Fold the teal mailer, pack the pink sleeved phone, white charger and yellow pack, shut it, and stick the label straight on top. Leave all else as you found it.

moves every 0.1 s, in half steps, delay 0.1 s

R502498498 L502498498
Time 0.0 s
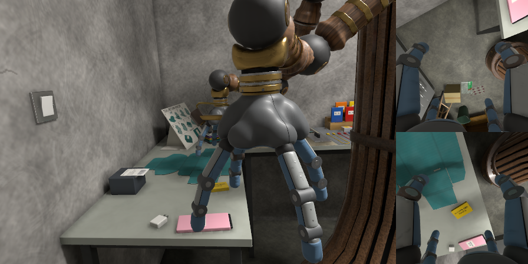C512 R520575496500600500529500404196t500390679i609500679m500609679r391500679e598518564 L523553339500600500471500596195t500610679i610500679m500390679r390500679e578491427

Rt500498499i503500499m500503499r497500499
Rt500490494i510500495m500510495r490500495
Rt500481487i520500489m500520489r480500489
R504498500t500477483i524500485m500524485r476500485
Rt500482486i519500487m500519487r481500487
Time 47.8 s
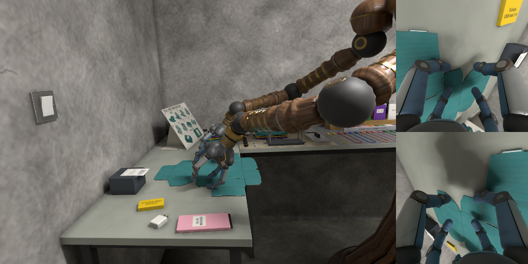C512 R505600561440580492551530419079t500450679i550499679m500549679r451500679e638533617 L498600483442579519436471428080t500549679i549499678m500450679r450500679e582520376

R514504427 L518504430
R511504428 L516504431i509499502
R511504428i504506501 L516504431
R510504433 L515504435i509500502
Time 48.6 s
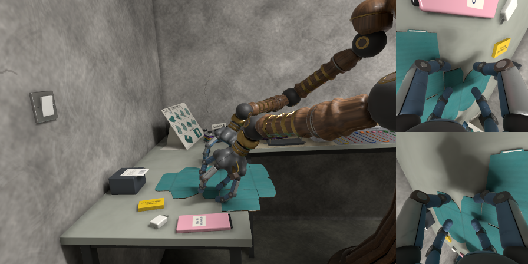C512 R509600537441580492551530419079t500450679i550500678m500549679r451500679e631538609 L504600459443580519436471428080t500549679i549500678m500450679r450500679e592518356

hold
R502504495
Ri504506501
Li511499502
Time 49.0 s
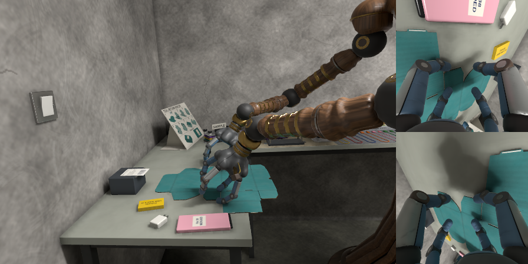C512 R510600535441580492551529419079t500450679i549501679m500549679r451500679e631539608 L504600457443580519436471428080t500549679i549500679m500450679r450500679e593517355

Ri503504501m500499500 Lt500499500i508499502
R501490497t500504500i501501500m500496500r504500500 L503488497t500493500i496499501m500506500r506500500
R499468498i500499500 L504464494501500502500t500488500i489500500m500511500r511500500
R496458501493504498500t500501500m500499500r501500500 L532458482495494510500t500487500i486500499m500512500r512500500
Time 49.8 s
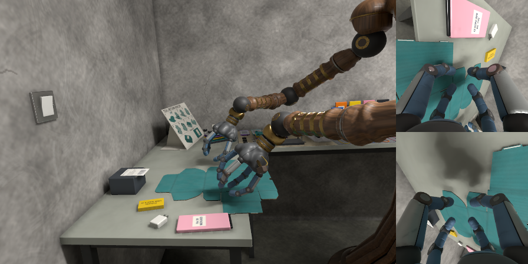C512 R508593535444582488547519414051t500463676i534500675m500533674r466500675e629536608 L521593448429571507450457425045t500532679i534500679m500468679r467500679e601521347

R489498506481512488500t500493503i510500504m500511504r490500504 L617500452486478533500t500493498i491500497m500506497r506500497
R489496506481512488500m500507502 L607514454487480528500t500499500i497500500m500502500r502500500
R491496505481512488500 L593536456488484526500t500497498i495500498m500505498r505500498
R491496505481512488500 L576564464493490522500t500503500i502500501m500499501r499500501
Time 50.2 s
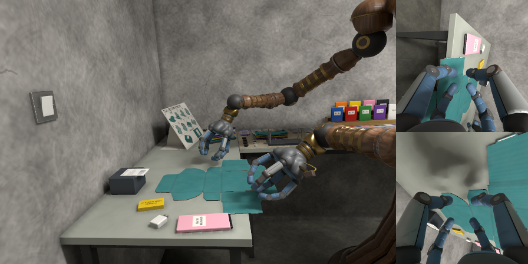C512 R506592536451585481539502408068t500456679i543500679m500543678r457500679e628536607 L544594437416553490472441424037t500528678i528500678m500471678r471500678e613532343

R491496505481514488500 L559588475495496517500t500502501m500499501r499500501
R491494505481514488500 L540576516496504514500
R491496505483512487500 L524538572497512516500
R492496507483512487500 L514512610498516518500
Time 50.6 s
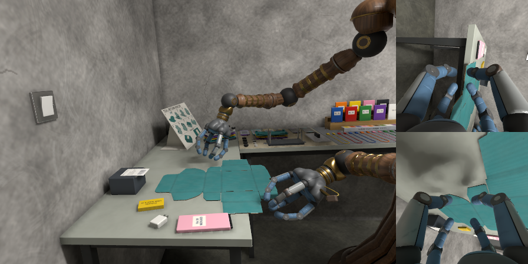C512 R504592536457586473529484406070t500455679i544500679m500545679r456500679e627537605 L555609437409541489480436426040t500530679i530500679m500470678r470500678e619542346

R491496510481512490500e487496494 L511504621500516517500
R492496507481512490500 L510502624500518517500
R491494505481514488500 L509502622500520519500
R493494505481514488500 L501502610500516519500
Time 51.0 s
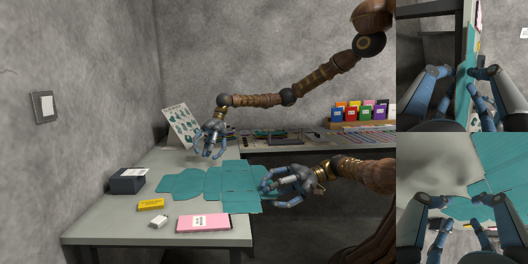C512 R501591538463585463516467407070t500455679i544500679m500545679r456500679e624537603 L556610468403526503480432429040t500530679i530500679m500470679r470500679e612555369

R493494505481512488500 L488502591501512521500
R493496505481512488500 L477502574501508521500
R491496505481512488500 L468502558501504521500t500499500
R491496503483512487500 L464502549501502521500t500495500i496500500m500504500r504500500
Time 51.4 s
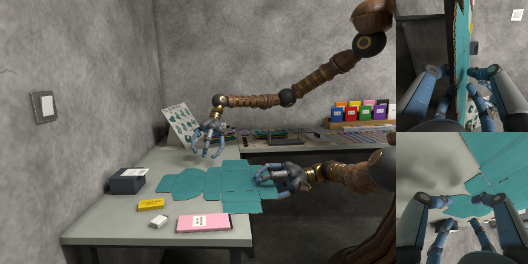C512 R500590539466583455504454411070t500455679i544500679m500545679r456500679e623537602 L553610484401513508486430430040t500530679i530500679m500470679r470500679e610560382

R492496503483512487500 L465502546503502520500t500495500
R493496505481514490500 L475500530503502514500t500495500i495500500m500504500r505500500
R493496505481514490500 L489498510t500495500i495500500m500505500r505500500
R492494503481512488500 L497496499501500502500t500495500i495500500r505500500
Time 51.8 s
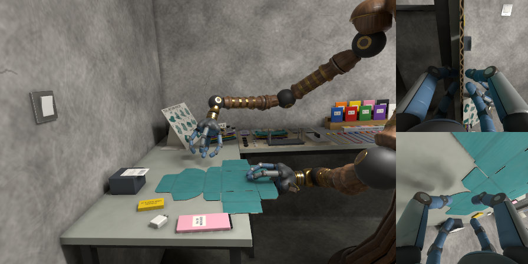C512 R497590540470578446489441420070t500455679i544500679m500545679r456500679e621538599 L546610493400500509494429430028t500523679i525500679m500475679r475500679e610564394

R492494503481512488500 Lt500495500i495500500m500505500r505500500
R491496505483514487500 Lt500495500i495500500m500505500r505500500
R491496505483514489500 Lt500495500i495500500m500505500r505500500
R492496503481512490500 Lt500495500i495500500m500505500r505500500
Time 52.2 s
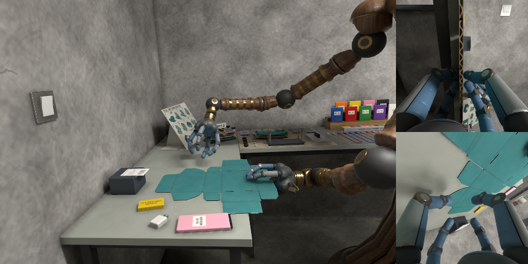C512 R495589541471573438475432431070t500455679i544500679m500545679r456500679e620538597 L546610493400500508494429429016t500516679i519500679m500481679r481500679e610564394

R492496503481512488500 Lt500494500i495500500m500505500r505500500
R493496505481512488500 Lt500494500i494500500m500505500r506500500
R492496503483514487500 Lt500500499i494500500m500506500r506500500
R492496503483514487500 Li499500499m500501499r506500499
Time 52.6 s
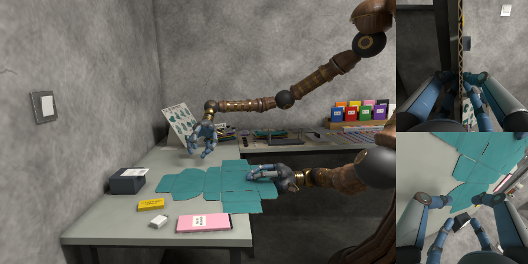C512 R493588542472566431464426443070t500455679i544500679m500545679r456500679e618539595 L546610493400500508494429429008t500512680i515500680m500484680r486500680e610564394

R492496503481512490500e488494489 Lt500495498i496500498m500504498r503500498
R493496505481512490500 L499500498499500504500t500485493i482501489m499516490r516499490
R493496505481514488500 L499502498501500510500t500476487i470501480m499529481r528499480
R494496502481514488500 L499504498503500514500t500477485i468502478m499531479r530500478
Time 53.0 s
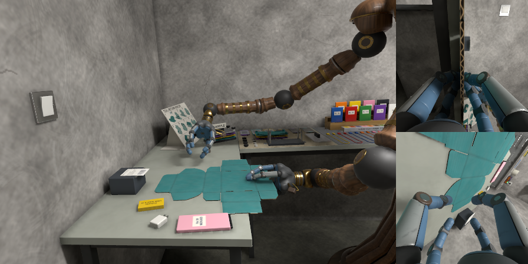C512 R491588543470558424450423461070t500455679i544500679m500545679r456500679e616539592 L546610492400496508497429429004t500510679i512499679m501487679r489500679e610564395

R494496502483512487500 L500506500501500515500t500476483i467502475m499533476r533501475
R492498503483512489500 L499506498500500513500t500475483i466502474m499534475r533501474
R492500503484510491500 L499504498502500512500
R494504500487510492500 L497504499503500514500i466503475
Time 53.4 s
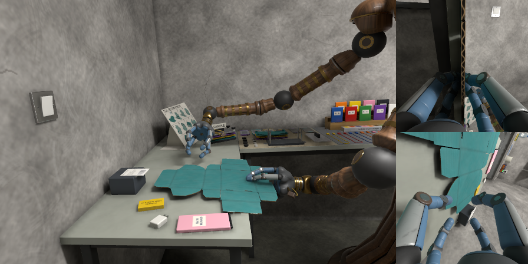C512 R489587544468551420441423474070t500455679i544500679m500545679r456500679e615539591 L546611493401487508503430429002t500510679i511499678m501488678r489500678e611565398

R494506500489508493500 L497504499501500515500e515514518
R494510500492506494500 L499504498501500510500
R495512498494504496500 L501502497501500504500
R497508497497504497500
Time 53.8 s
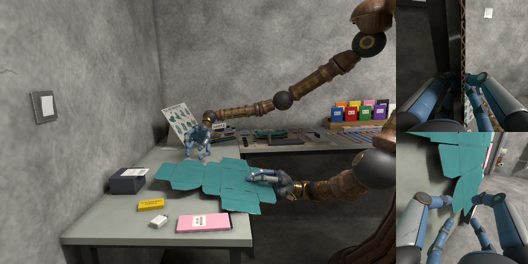C512 R487590544466546418436425484070t500455679i544500679m500545679r456500679e613539587 L545611493403478508509431428002t500510679i511499678m501488678r489500678e613568401

hold
hold
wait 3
R504496499 Li466504475m498533475
hold
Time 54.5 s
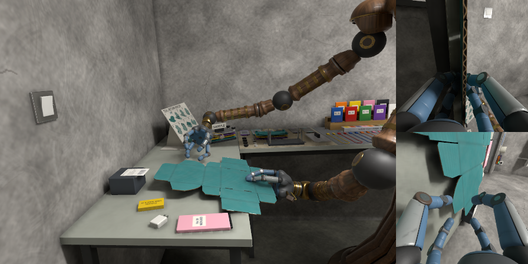C512 R486590544466546418435425486070t500455679i544500679m500545679r456500679e613539587 L545611493403478508509431428002t500510679i511499678m501488678r489500678e613568401

hold
R503498497
R501506496
R497516497
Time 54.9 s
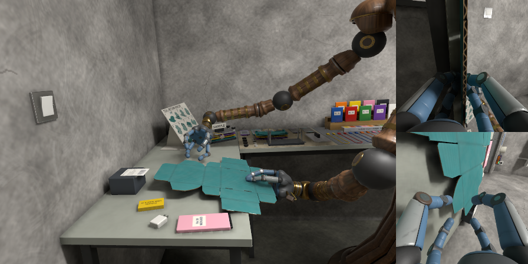C512 R486590544466546418435425485070t500455679i544500679m500545679r456500679e613539587 L545611493403478508509431428002t500510679i511499678m501488678r489500678e613568401

R494522496
R492522496500500500500
R494522496 Li466505475
R497520497
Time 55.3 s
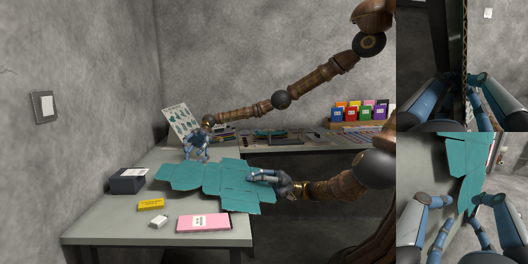C512 R485595544466545418435425486070t500455679i544500679m500545679r456500679e608537583 L545611493403478508509431428002t500510679i511499678m501488678r489500678e613568401

R499510496
R501500497
hold
hold
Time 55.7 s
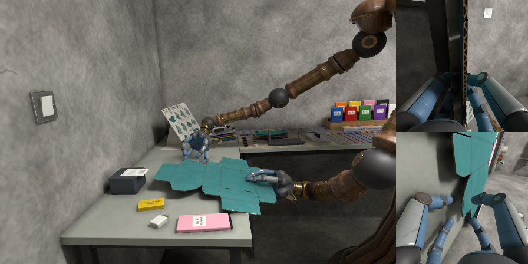C512 R484598543466545418435425486070t500455679i544500679m500545679r456500679e605534579 L545611493403478508509431428002t500510679i511499678m501488678r489500678e613568401

hold
hold
Li466506475m497533476
R508496497
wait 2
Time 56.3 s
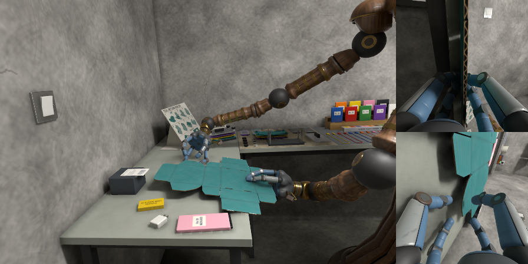C512 R484599544466545418435425486070t500455679i544500679m500545679r456500679e606535580 L545611493403478508509431428002t500510679i511499679m501488678r489500678e613568401

hold
R499494479
R493494462
R490496455
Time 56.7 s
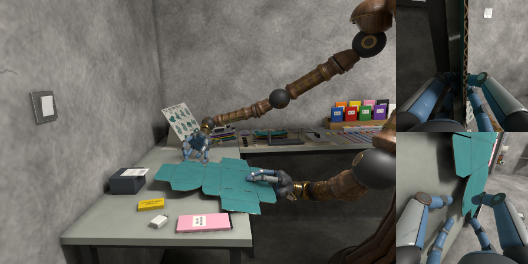C512 R484598542466545418435425486070t500455679i544500679m500545679r456500679e606535580 L545611493403478508509431428002t500510679i511499679m501488678r489500678e613568401

R491496457
R493494458
R495490462499498503500 L502500499499500498500
R506476475500492517500 L502496499500500487500i467507474m497532476
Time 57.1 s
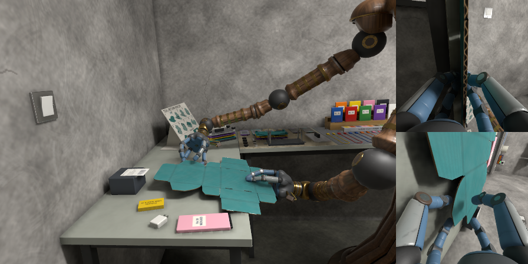C512 R481598532466545418435425485070t500455679i544500679m500545679r456500679e604536574 L545611493403478508509431428002t500510679i511499679m501488678r489500678e613568401

R519460487501482532500e517510517 L501494497498500477500
R529452498503474539500 L501492497499500473500
R532450499506468540500 L502490499499500473500
R535454498510466539500 L502490499498502471500
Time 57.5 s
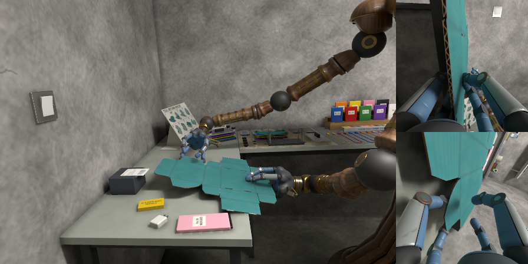C512 R484589530469539413458413475070t500455679i544500679m500545679r455500679e608538579 L545611493400495508498430429002t500510679i512499679m501488678r490500678e612566394

R537456497513466538500 L501492497497502473500
R542458498515466537500r502501499 L502494499498500484500t501475482i466508474m496532476r533499474
R544460497517466536500
R548464498516468534500r504501499
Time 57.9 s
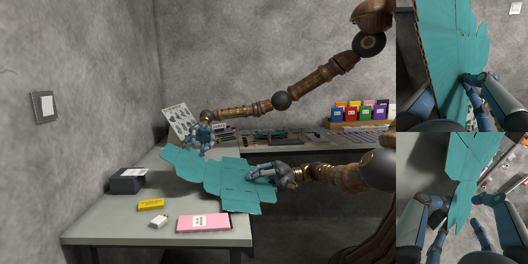C512 R492581529480541411493409459070t500455679i544500679m500545679r452499680e611539585 L545610493401510508487430430002t500510679i512499679m501488679r489501678e611564390

R550466497516468534500r505502499e514496527
R552468496518470534500e517498530
R554472496520470533500r505502498e522502526 Lt501475483m495532476r534498474
R556478495520472531500r505502498e528510524
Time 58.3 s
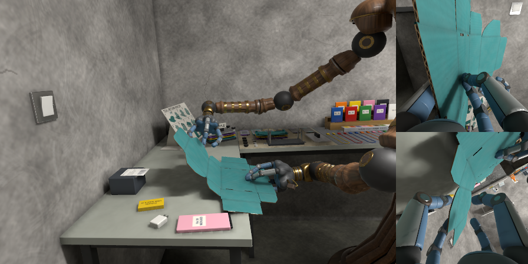C512 R503574529488550414527419449070t500455679i544500679m500545679r454499679e618541592 L545610493401509508487430430002t500510678i512499679m501488679r489501678e611564391

R558480496520476531500r505502499e535514526
R558486496518480532500e543522525
R559490494513484531500e550530521
R561496493511486532500r502503500 Lt501475483i466509474r535498473
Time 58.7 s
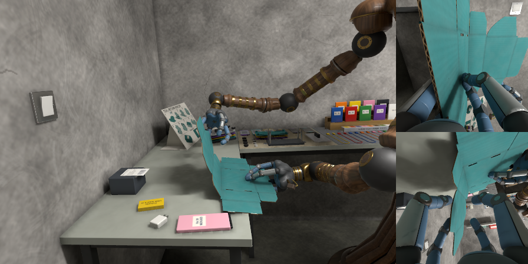C512 R514571529488559420551435444070t500455679i544500679m500545679r457499678e625544597 L545610493401510508487430430002t500510678i512499679m501488679r489501678e611564391

R559500494511488532500
R559506494511490532500r500503500
R559510494511490532500r500502500
R559514494511490532500
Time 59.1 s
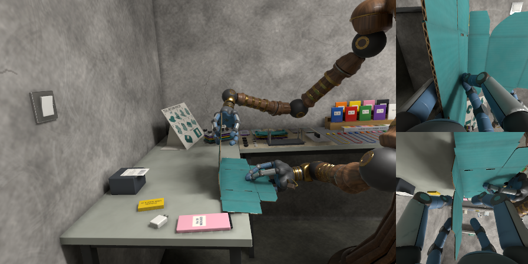C512 R528572529478562425572458444070t500455679i544500679m500545679r457500678e645558599 L545610493401510508487430430002t500510679i512499679m501488678r490500678e611564391

R557516494513490531500r499502500e570544488
R556522495513490529500e569542484 Lt501476484i466510474m494532477r535498472
R554526496513490529500e570544475
R552530496513490529500r499501501
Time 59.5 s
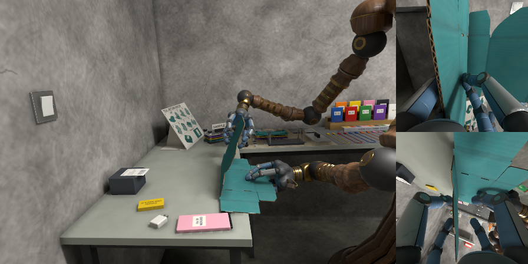C512 R540576528467563429583483447070t500455679i544500679m500545679r456501678e662569594 L545610493401510508487430430002t500510679i512499679m501488678r490500678e611564390

R549534495512490528500 Lt501475483i466509474m494531477r533500474
R545536497514492527500
R541538496513492525500r500501500
R533532497511494519500
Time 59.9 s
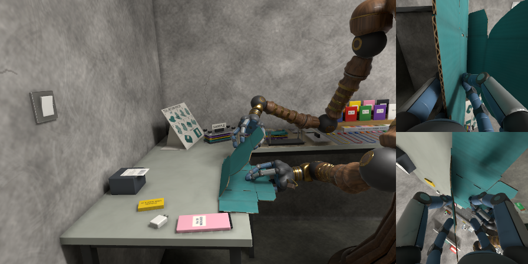C512 R550584528457561433587507451070t500455679i544500679m500545679r455500679e679579581 L545610493401510509487430430002t500510679i512499679m501488678r490500678e611564390

R520524497509496514500
R500502500502498499500r500501499e495488523 L499498498500500500500t501475483i466510474r533500475
R483478500494502483500e457462575 L501500497501500502500t501475483
R472464499489504476500e437448590 L502500499501500504500t501475483m493531477r533498474
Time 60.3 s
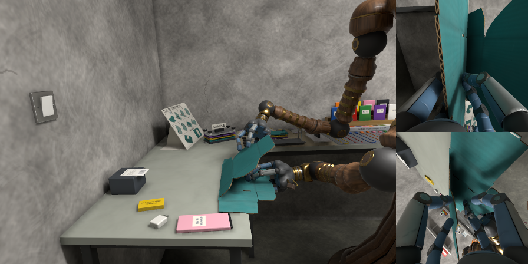C512 R552587528455561434587513453070t500455679i544500679m500545679r455500679e679578583 L545610492401510509487430430002t500510679i512499679m501488678r490500678e611564390

R462460501486506473500r501501500e424446580 L503500501499500504500t501475483
R452456502484508467500e409444562 L502498499500498506500t501475483
R442454499485510463500e400442546 L501500497502498506500t501476484
R434458500484512461500r501500500e396436535 L501500497502500506500t501476484r534499474
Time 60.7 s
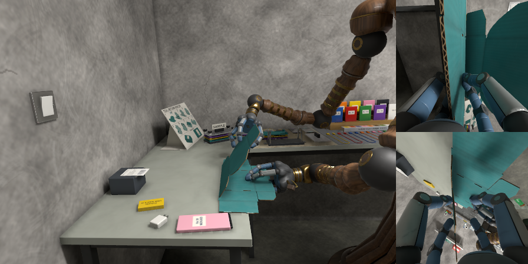C512 R542578528467563430585487449070t500455679i544500679m500545679r455501679e660565598 L545610493401506508490429430002t500510679i512499679m501488678r490500678e611565392

R430464499484512461500e396434524 L501498497500500506500t501476484i467511475
R432472501485512463500e405440513 L502498499500500506500t501476484
R441480502486510467500 L504500499502500506500t501475484m493530478r534498473
R454486502490508472500 L504500499501500504500t501475484
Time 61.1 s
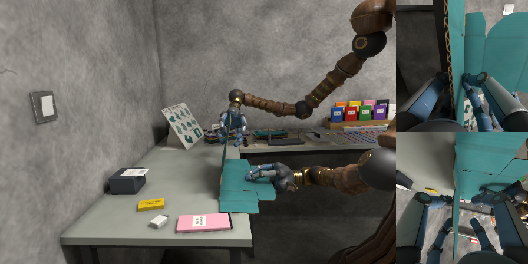C512 R527572529480562424572457445070t500455679i544500679m500545679r455501679e639552601 L545610493400501508493429430002t500510679i512499679m501488678r490500678e611565393

R466492499493508479500r500499500 Lt501475483
R477496500495506487500 Lt501475483
R485498499497504492500 Lt501476483
R493498498 L501498497t501476483
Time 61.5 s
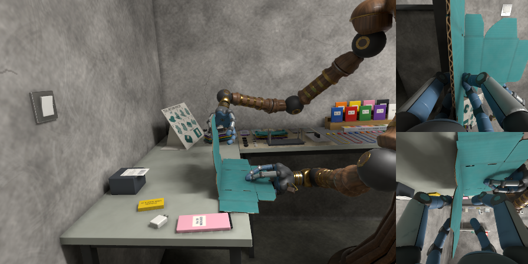C512 R520570529486561422562444445070t500455679i544500679m500545679r455499679e631547600 L545610493400500508494429430002t500510679i512499679m501488678r490500678e612565393

Lt501476483r535498472
Lt501476483
R504498499500500500500 Lt501476484
Lt501476484m492529479
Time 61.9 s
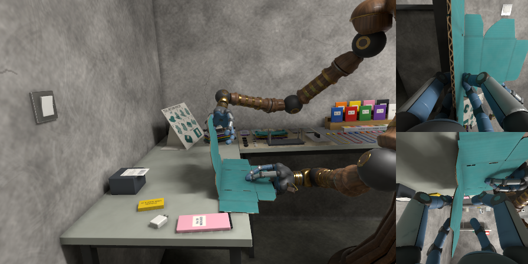C512 R520570529486560422561443445070t500455679i544500679m500545679r455499679e631547600 L545610493400500508494429430002t500510679i512499679m501488678r490500678e612565393

Lt501476484
R499500498 Lt501476484
R500500500 Lt501476484i467512475
R502500499 Lt501476483r535498471
Lt501476484
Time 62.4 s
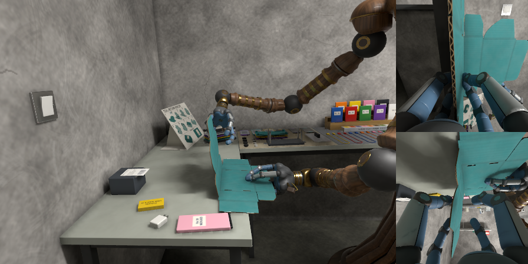C512 R519571529486560422561443445070t500455679i544500679m500545679r455499679e631547600 L545610493400500509494429430002t500510679i512499679m501488678r490500678e611565393

Lt501476484
Rt500499500i501500500m500501500r499501500 Lt501476484r536498471
R504502499501500497500t500494500i507500500m500507500r494501500 Lt501476484
R505510502502502493500t500491500i509500500m500509500r491500500 Lt502476484
R508516504501502491500i508500500r493500500 Lt502476484
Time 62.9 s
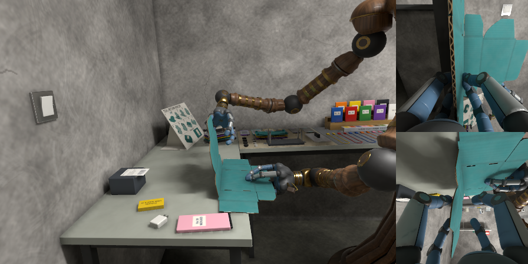C512 R520571529486561422560442445074t500453679i546500679m500546679r453500679e631547600 L545610493400500509494429430002t500510679i512499679m501488678r490500678e611565393

R508516506501500491500t500500499i501500500m500501500r499500500 Lt502476484i468512476
R507512502502502489500t500497500i504500500m500504500r497500500 Lt502476484m492529480
R506508498502508487500t500494500i506500500m500506500r494500500 Lt502476484r536498470
R507502495498514482500e496496501 Lt502476484m492528480
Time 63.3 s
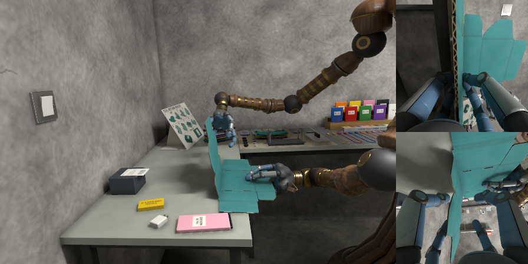C512 R521575531490562422555438444086t500447679i553500679m500553679r447500679e630547600 L545610493400500508494429430002t500510679i512499679m501488678r490500678e611565393

R506496492496518476500e496494501 Lt502476484
R503492490494520472500 Lt502476484
R502492489493522473500t500499500i501500500m500501500 Lt502476484
R505494490493520475500t500494500i507500500m500506500r494500500 Lt502476484m491528480
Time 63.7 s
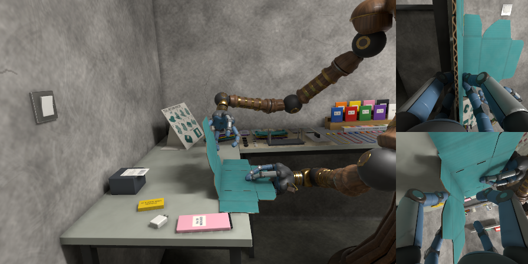C512 R521575529491562422536429440098t500441679i558500679m500558679r441500679e630546600 L545610493400500508494429430002t500510679i512499679m501488678r490500678e612565393

R507496489492518477500t500488500i512500500m500512500r489500500 Lt502476484r537498469
R509498488488514483500t500484500i516500500m500516500r484500500 Lt502476484i468513476
R511502490485508488500t500483500i517500500m500518500r483500500 Lt502476484
R512504492486506490500t500483500i518500500m500518500r482500500 Lt502476484
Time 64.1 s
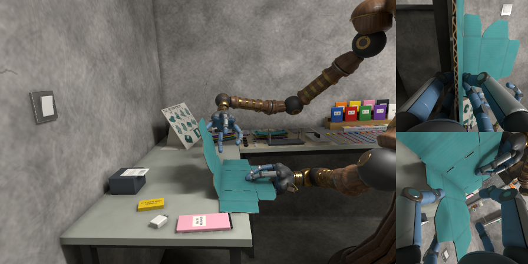C512 R522574527490558419514420442120t500429679i569500679m500569679r430500679e632549599 L545610493400500508494429430002t500510679i512499679m501488678r490500678e612565393

R512504492486506490500 Lt502476484
R514504491484508491500 Lt502476484
R514504491484508491500 Lt502476484m491527481
R512508492487504492500 Lt502476484
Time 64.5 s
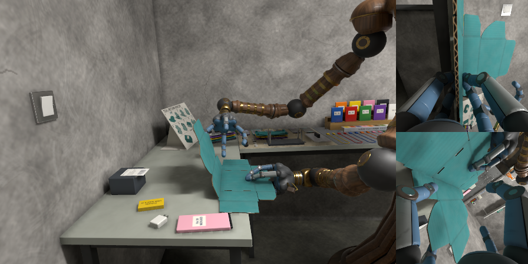C512 R525575526489547413503412452154t500413679i587500679m500587679r413500679e637555595 L545610493400500508494429430002t500510679i512499679m501488678r490500678e612565393

R511510494488502496500e508512493 Lt502476484r537498468
R511514496487502498500e510514492 Lt502476484
R512514498485502501500 Lt502476484r538498468
R511514496487500500500 Lt502476484
